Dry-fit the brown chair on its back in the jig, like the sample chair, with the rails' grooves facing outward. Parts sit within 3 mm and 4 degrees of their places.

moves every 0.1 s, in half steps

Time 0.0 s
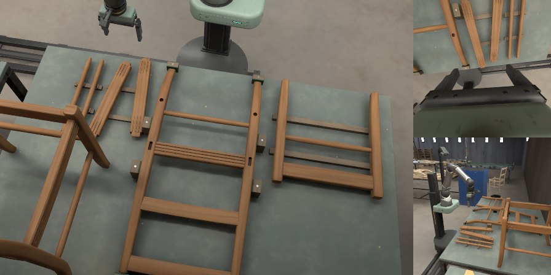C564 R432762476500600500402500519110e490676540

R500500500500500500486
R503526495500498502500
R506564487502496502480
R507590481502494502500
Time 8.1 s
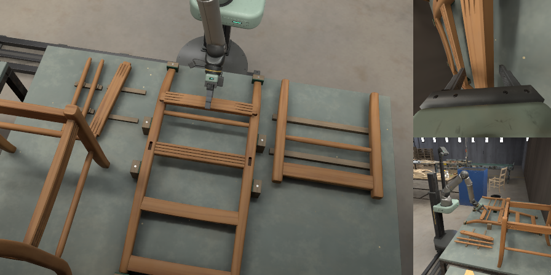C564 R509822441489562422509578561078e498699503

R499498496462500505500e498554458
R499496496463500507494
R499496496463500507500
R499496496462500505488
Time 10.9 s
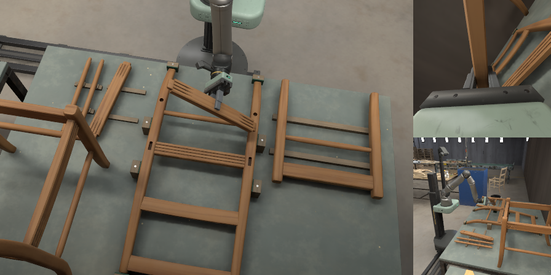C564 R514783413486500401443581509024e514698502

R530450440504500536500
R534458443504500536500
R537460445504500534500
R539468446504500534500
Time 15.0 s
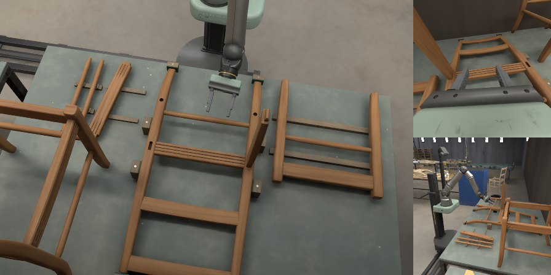C564 R513790416476543413403498525062e527688514

R401530536531506494503
R403530536531506494500
R401528534530504495500
R399528535530504495500
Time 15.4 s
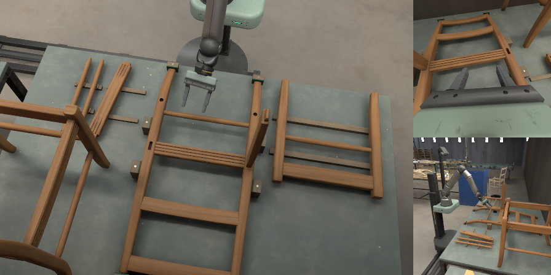C564 R491797424476562426404496528065e516685516

R401528534530504495500
R402528534529504493500
R401528534529504493503
R403528536529502493500
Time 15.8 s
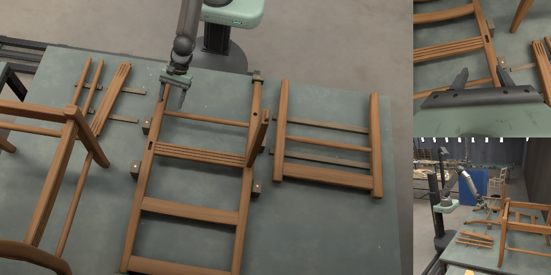C564 R469803432477578442405494530068e502685517

R405528537527502491500
R404526540527502491500
R404526540527502491500
R406528539527502491500
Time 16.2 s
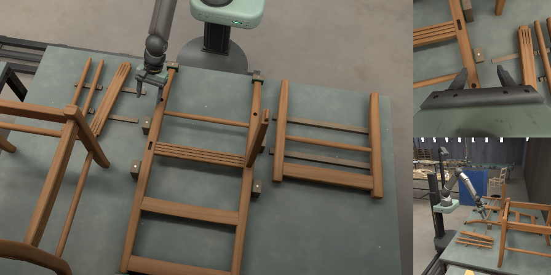C564 R448809440482590460405494530068e486689518

R406530541527500491500
R408530541526500489500
R408530541526500489500
R408532541526500489500
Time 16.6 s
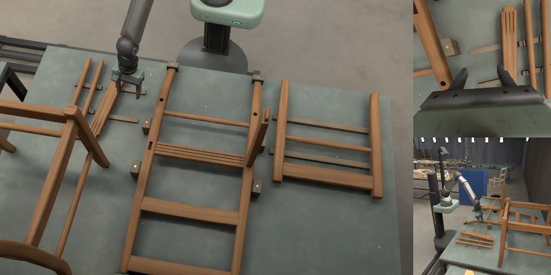C564 R428816449490597479404496529068e472698517

R408534541526500489500
R410538541524500488500
R417536537522498488500
R449522523515498493500
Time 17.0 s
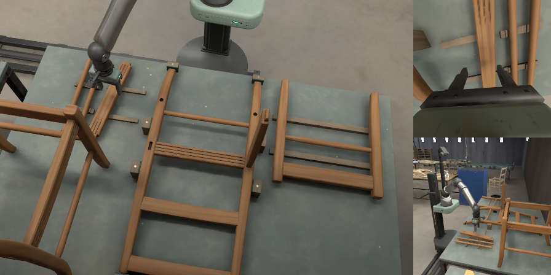C564 R408823458499600498404500528068e459713514

hold
R500500500
hold
R500508500
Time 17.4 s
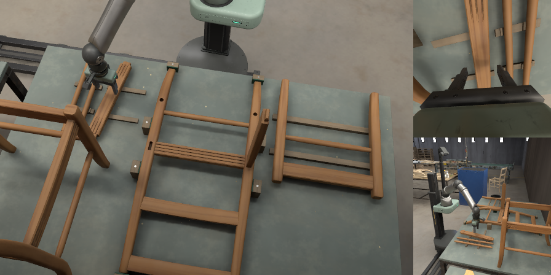C564 R406824459500600500404500528068e458715514

R500542498
R500578498
R500584500
R500564500498502500500
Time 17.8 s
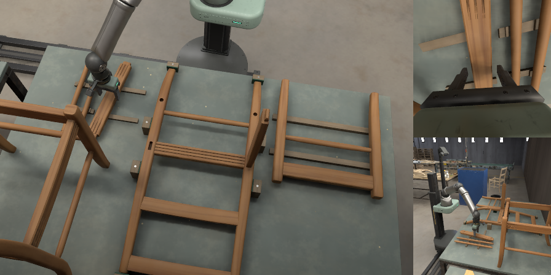C564 R406838459500600501404500528068e455723511

R500534500
hold
hold
R500498500500500500460
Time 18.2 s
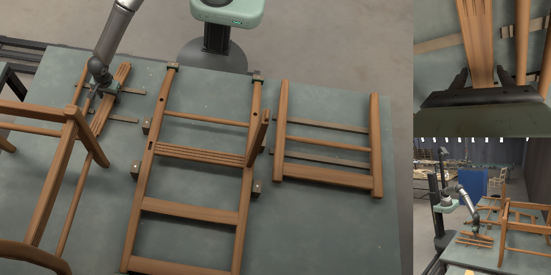C564 R406842459500600500404500529068e454726510

R500500500500500500460
R500500500500500500460
R500500500500500500490
R502494500500498500490
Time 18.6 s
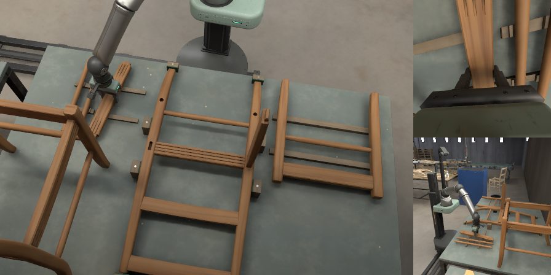C564 R406842459500600500404500528049e454726510

R512460498500492500490
R523422494500484502500
R539414491498474502500
R551432489498466502500
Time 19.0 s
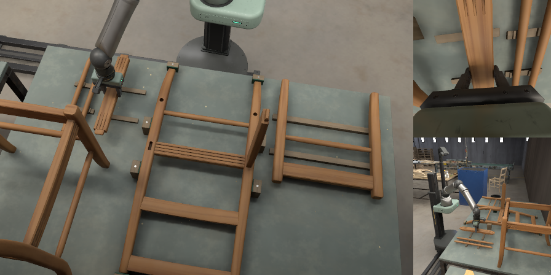C564 R413828458499600499401499513049e458715513

R561448487500464500500
R567456486502464500500
R571464487500464500500
R575468488500464500500
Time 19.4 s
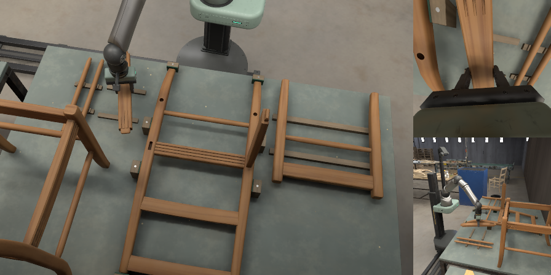C564 R428819455499600498401498485049e466705515

R581472487502464500500
R585476487502464500500
R589478486502464500500
R589478486502466500500
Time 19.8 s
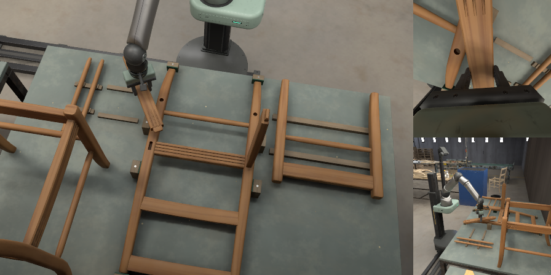C564 R446814452499600500409499458049e474698516

R595478485502464500500
R596480489502464500500
R598480488502464498500
R597480487502464498500
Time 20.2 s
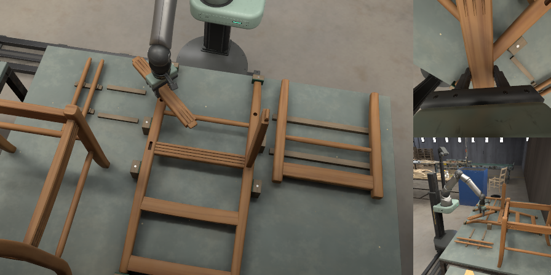C564 R468810449499600501424500435049e482693516

R595482487502466500500
R596484489502466500500
R592486490502464498500
R588492490500464498500
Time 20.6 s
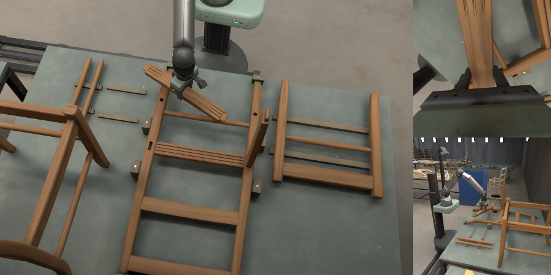C564 R488807446500600502444501417049e489690515

R581498489500464500500
R576504490500464500500
R565518490500464498500
R555530492498466498500
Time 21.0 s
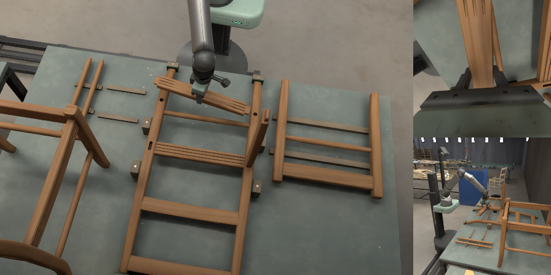C564 R504810444500600501470501405049e494691512

R542546494498470498500
R530558497498474498500
R514556498500484498500
R504542501
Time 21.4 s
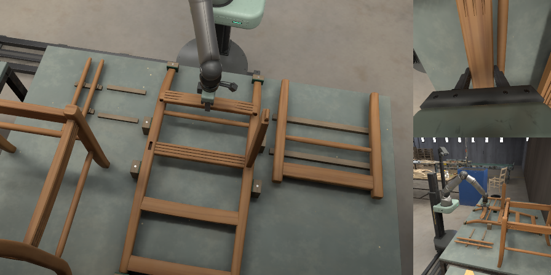C564 R509821443501600500485501401049e494698506

R500520500
hold
hold
hold
R498500502500500502529
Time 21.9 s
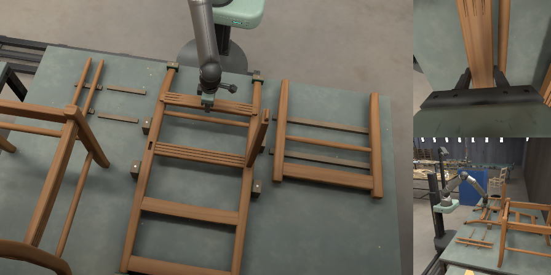C564 R509823443500600500485500401049e494699504

hold
R500500500
hold
R502500500494500499500
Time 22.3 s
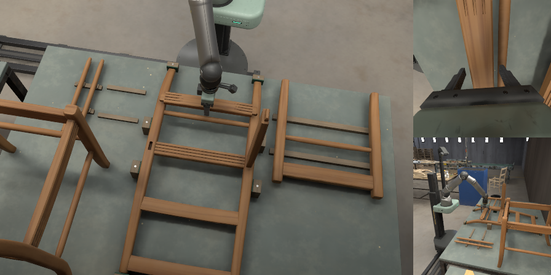C564 R509823444500600500485500401078e495699504

R500500498478500502500
R497500496467500506500
R501500496463500507500
R501500496465500506500
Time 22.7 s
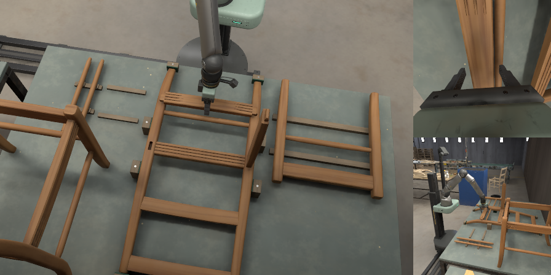C564 R509823443497598479485479403078e502693508

R500500498467500506500
R500500498468500504500
R502500498468500504500
R501498496468500504500e630518499
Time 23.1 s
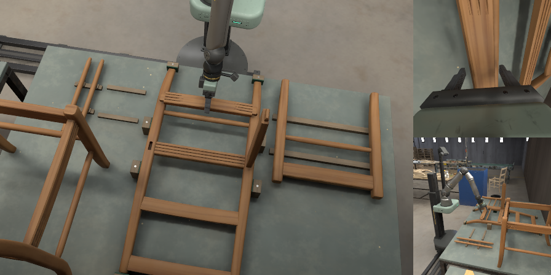C564 R509824443494590456486456411078e525691509

R501496494465500506500e615530495
R495498493463500507500
R497498492463500507500
R497498494463500507500
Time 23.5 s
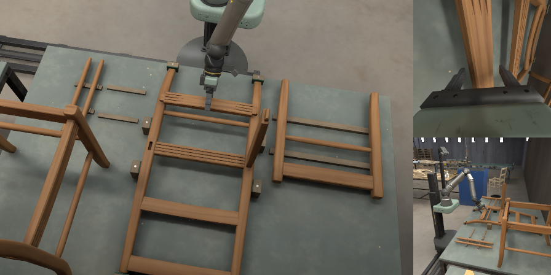C564 R509823441491574434489433427078e546699508

R499498496463500507500
R499498494463500507500
R499498494463500507500
R499498496462500505494e546576475
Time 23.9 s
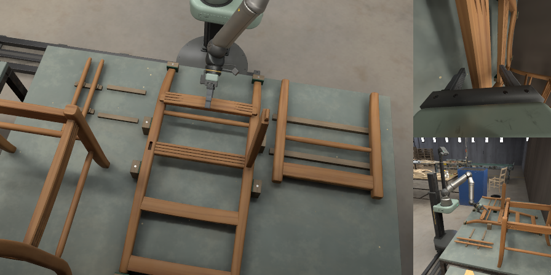C564 R509822440487552416493415448078e557712503

R501498496462500505500
R501496496462500505488
R499496496462500505500
R499496496463500507488
